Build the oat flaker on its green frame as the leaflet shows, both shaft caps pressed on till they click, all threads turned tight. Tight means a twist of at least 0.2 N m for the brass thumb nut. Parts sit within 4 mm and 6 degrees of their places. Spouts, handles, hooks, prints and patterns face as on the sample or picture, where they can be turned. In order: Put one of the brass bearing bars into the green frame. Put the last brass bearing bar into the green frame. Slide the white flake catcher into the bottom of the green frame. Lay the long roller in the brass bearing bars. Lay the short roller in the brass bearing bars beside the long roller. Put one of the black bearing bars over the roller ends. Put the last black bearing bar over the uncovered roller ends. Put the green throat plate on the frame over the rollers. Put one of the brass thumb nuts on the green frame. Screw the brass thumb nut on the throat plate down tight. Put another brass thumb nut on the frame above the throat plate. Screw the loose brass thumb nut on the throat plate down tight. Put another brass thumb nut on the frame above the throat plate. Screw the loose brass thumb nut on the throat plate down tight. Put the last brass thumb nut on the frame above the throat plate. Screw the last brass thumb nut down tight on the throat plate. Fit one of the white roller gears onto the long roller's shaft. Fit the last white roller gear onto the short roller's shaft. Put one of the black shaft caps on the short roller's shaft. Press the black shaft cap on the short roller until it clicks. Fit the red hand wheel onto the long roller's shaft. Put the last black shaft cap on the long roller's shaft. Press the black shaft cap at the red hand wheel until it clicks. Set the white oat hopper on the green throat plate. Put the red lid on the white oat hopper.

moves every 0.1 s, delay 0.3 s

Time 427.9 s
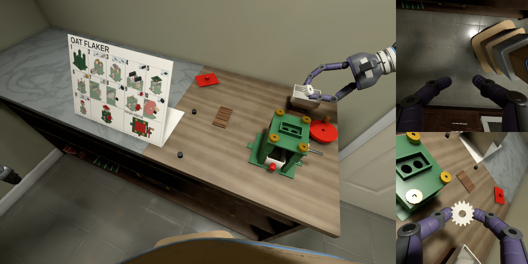C553 R584584353425563519470442575026t500479646i500521646e624529284 L405575287500600500595500469030t500524646i500477646e367494249

R515507465526484511500
R514514466527485510500
R513522468528487511500
R511528473526489510500
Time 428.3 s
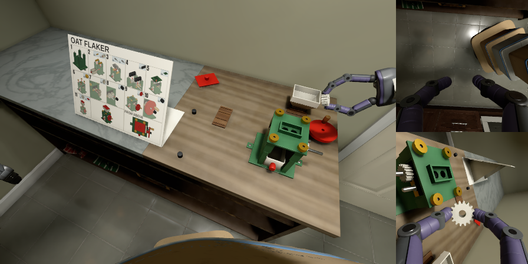C553 R589583341414547518465418545026t500479646i500521646e630532274 L405575287500600500595500469030t500524646i500477646e367495249

R509530479523491509500e500524494
R506530485521493507500
R504535485521495507500
R503541487521496508500
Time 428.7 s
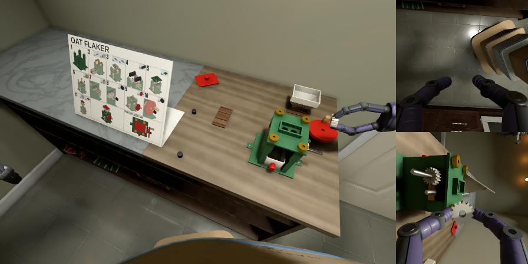C553 R594592329405528516473404505026t500479646i500521646e633538267 L405575287500600500595500469030t500524646i500477646e367495250

R497538489516497507500
R488525496509498504500
R486510501504500501500
R491502501
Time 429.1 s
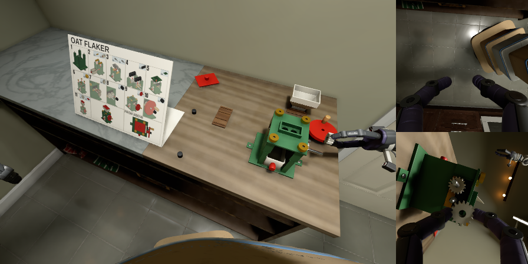C553 R596608323402513514484405474026t500479646i500521646e629553269 L405575287500600500595500469030t500524646i500477646e367494250

hold
hold
hold
R499498499
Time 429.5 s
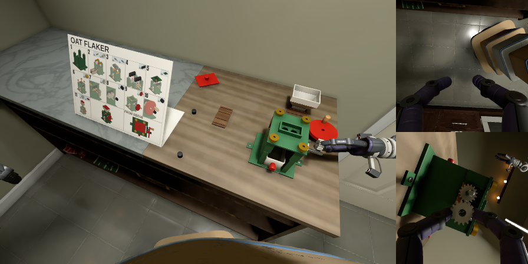C553 R592612324402510514486406468025t500479646i500521646e625561271 L405575287500600500595500469030t500524646i500477646e367494250

hold
hold
hold
hold
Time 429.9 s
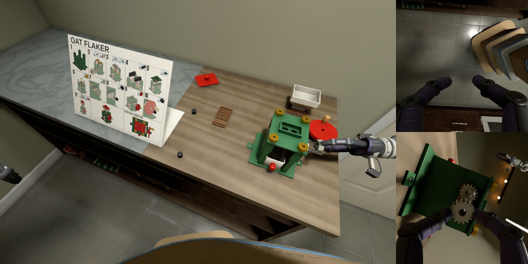C553 R592612324402510514486406468025t500479646i500521646e625561271 L405575287500600500595500469030t500524646i500477646e367494250

hold
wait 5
R498499499501503501500
R496499500503507502500
R494498500506511503500
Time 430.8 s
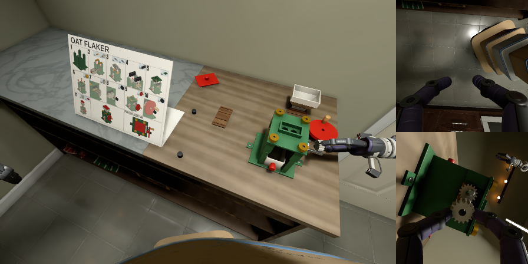C553 R592612324402510514486406468025t500479646i500521646e625561271 L405575287500600500595500469030t500524646i500477646e367494250

R493497500508513503500
R494498500507512502500
R496498501505510502500
R496497501504506502500
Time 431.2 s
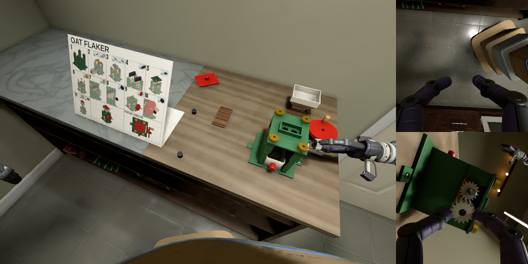C553 R590612324404505528485408464025t500479646i500521646e628562262 L405575287500600500595500469030t500524646i500477646e367494250

R496498501502503501500
R496498501
R496498500500501500500
R495498500
